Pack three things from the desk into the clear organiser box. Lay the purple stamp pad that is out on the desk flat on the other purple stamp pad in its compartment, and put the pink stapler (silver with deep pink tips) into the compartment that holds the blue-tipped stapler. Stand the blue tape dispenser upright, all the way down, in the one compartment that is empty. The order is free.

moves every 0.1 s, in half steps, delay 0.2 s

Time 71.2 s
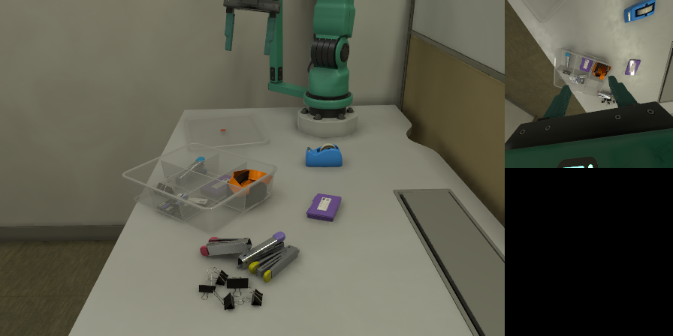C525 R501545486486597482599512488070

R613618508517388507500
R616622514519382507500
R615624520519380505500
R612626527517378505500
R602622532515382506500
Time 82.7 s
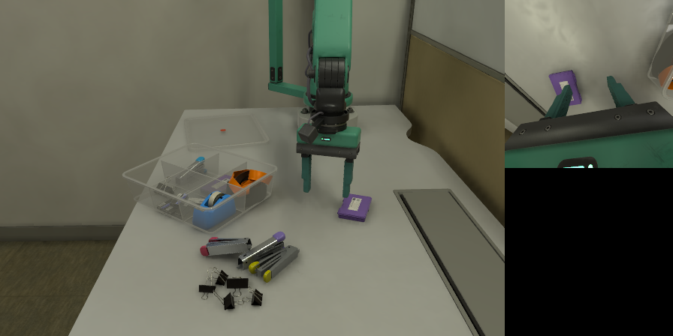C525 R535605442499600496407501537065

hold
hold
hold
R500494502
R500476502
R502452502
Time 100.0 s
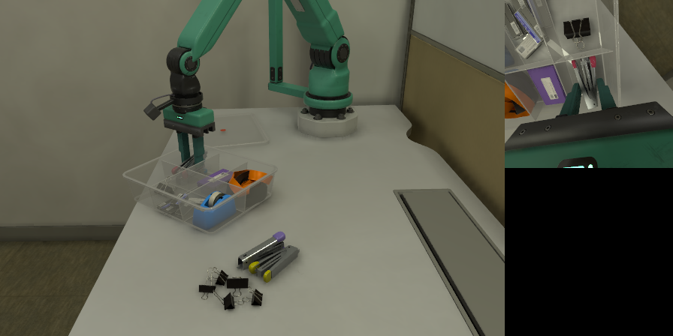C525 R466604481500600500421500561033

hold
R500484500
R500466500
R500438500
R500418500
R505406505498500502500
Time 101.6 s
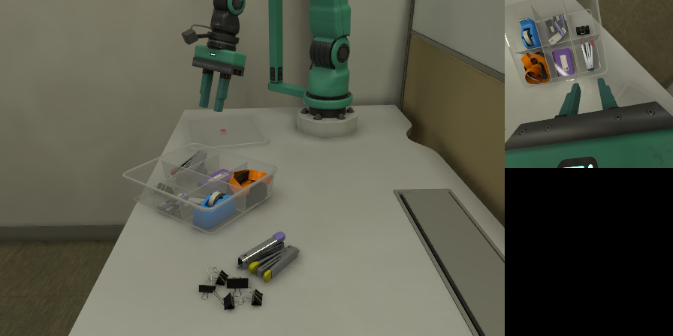C525 R479574491476595479421494562033

R507494507497500505500
hold
hold
hold
hold
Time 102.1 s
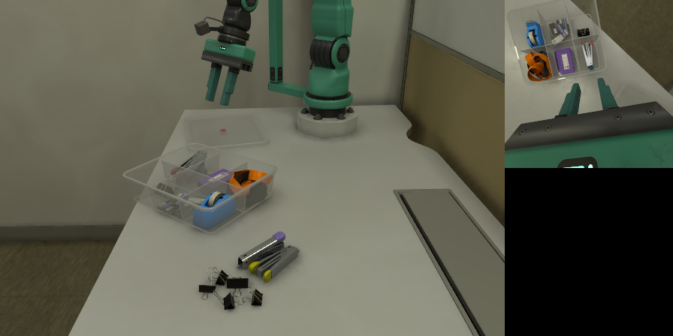C525 R481572493471592475422492562033

hold
hold
hold
hold
hold
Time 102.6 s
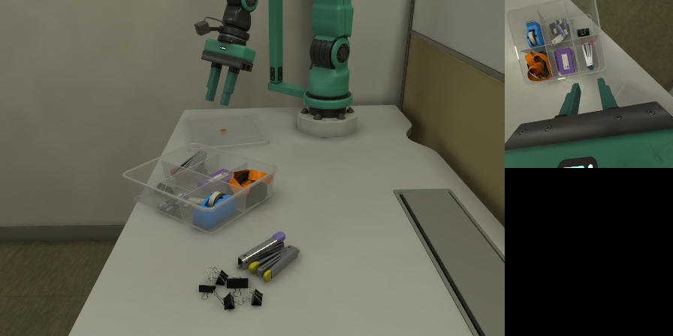C525 R481572494471592475422492562033

hold
hold
hold
hold
hold
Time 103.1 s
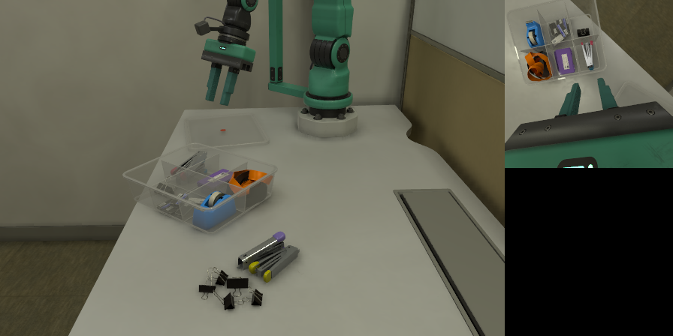C525 R481572494471592475422492562033

done
